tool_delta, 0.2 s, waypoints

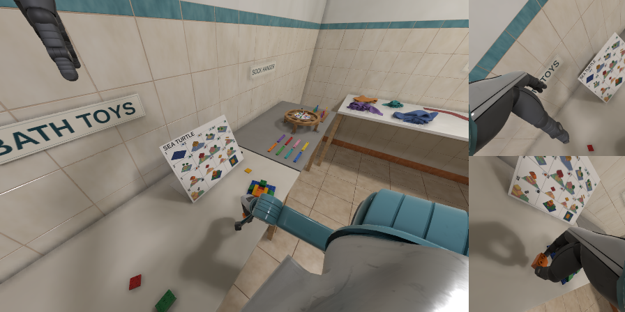R 50 574 348, 0 100 1, -26 -1 97, 15, tips 15 26 124, 15 67 125, 7 44 63. L -246 36 266, 0 100 0, 63 0 -77, 96, tips 15 12 123, 21 -106 124, 4 -106 125. Base. Camera 634, 0 62 79, 100 0 0

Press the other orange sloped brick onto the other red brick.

R477523463501500478486t501514497i502486496m500500500 L501500500
